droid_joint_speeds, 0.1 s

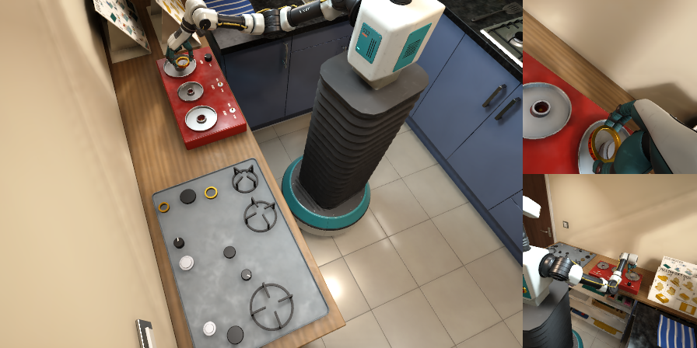R joints 30 45 80 40 -76 2, 534 -544 1048, 0 0 -100, 98 -17 0, 50, tips 16 15 124, 24 80 125, 6 80 125, -10 43 56, -22 42 51. Torso joints 442. Base. Camera 829 537 1975, -26 -41 -87, -84 54 0

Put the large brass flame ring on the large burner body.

[0.15, 0.08, -0.31, 0.12, 0.08, -0.23, 0.63, 0.000, 0.000, 0.000, 0.000, 0.000, 0.000, 0.000, 0.000, 0.000, 0.000, 0.000, 0.000, 0.000, 0.000, 0.000, 0.000, 0.000, 0.000, 0.00]
